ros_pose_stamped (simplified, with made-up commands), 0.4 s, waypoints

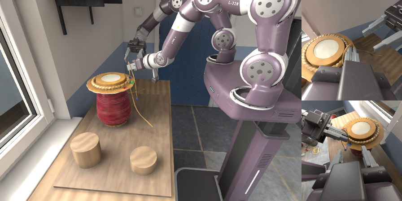R 521 -205 320, 17 84 -52, 98 -21 0, 60. L 516 -126 307, 76 -50 -41, -59 -80 -13, 3. Base. Camera 358 675 616, 5 -85 -53, -100 -8 2
right_pose: {position: {x: 0.5205, y: -0.2052, z: 0.3195}, orientation: {x: -0.678, y: -0.549, z: -0.379, w: 0.310}}
right_gripper: {position: 0.0601}
left_pose: {position: {x: 0.5163, y: -0.1260, z: 0.3070}, orientation: {x: 0.786, y: -0.298, z: 0.529, w: 0.118}}
left_gripper: {position: 0.0028}
base: {forward: 0.0000, left: 0.0000, turn_left: 0.000}

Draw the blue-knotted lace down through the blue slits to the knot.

left_pose: {position: {x: 0.5163, y: -0.1260, z: 0.3070}, orientation: {x: 0.773, y: -0.327, z: 0.525, w: 0.140}}
left_gripper: {position: 0.0004}
base: {forward: 0.0004, left: -0.0007, turn_left: 0.001}
